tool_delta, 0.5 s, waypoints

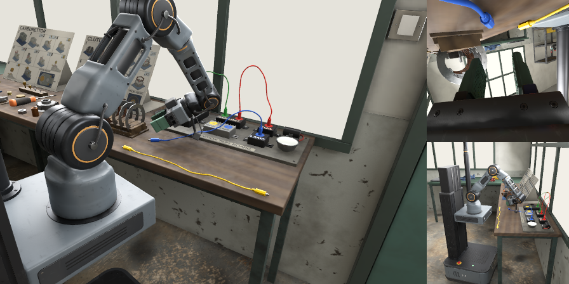R -161 356 865, -86 50 -13, 15 0 -99, 40. Base. Camera 425, 3 43 90, 100 -7 0

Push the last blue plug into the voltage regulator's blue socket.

R540498522500500500484 B500500500
